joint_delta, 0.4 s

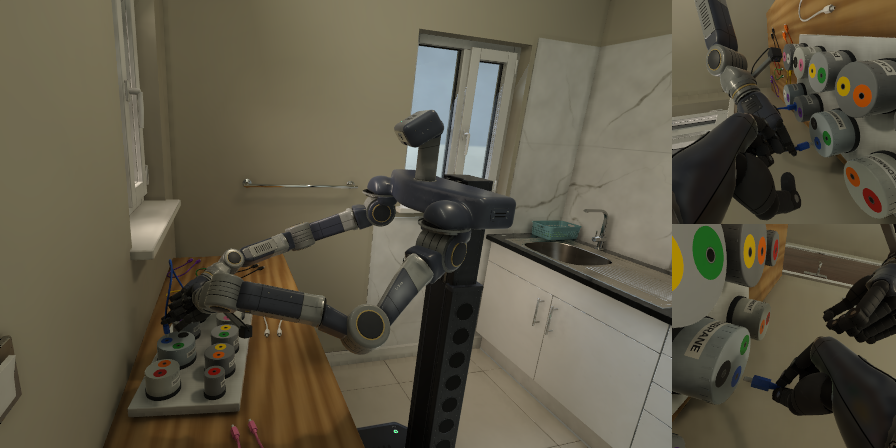R joints 12 68 -76 45 109 -19 -116, 761 21 974, 88 10 -47, -7 99 7, 0, tips 15 41 125, 16 56 126, 7 45 63, -11 43 56, -22 42 51. L joints 25 66 -48 49 93 -66 -123, 710 113 1013, 72 -26 -64, 33 94 0, 15, tips 17 -26 107, 17 -68 108, 7 -44 74, -10 -40 66, -21 -39 59. Torso joints 599. Base. Camera 594 1002 1504, -27 -93 -26, -96 26 6

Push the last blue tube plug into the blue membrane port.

R493482521490504508468500t501512496i502488496m500500500r500500500l500500500 L499501500499500500499499t500500500i500500500m500500500r500500499l501500500 B500500500
